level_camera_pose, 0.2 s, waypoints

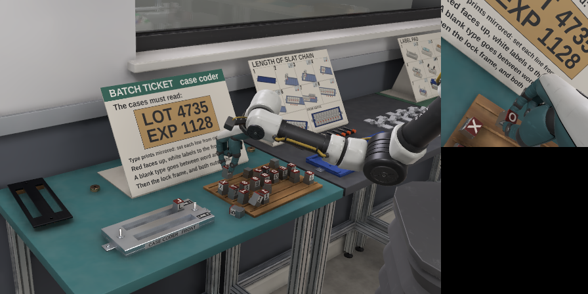R 47 571 1243, 0 100 1, -67 0 74, 5, tips 15 33 124, 15 61 126, 7 44 69, -10 40 61, -21 40 55. Base. Camera 637, 2 38 92, 100 -5 0
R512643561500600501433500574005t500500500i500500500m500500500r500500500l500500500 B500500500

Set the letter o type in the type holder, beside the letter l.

R499634545500600500433500574000t502521493i503480493m500500496r500501496l500501497 B500499500
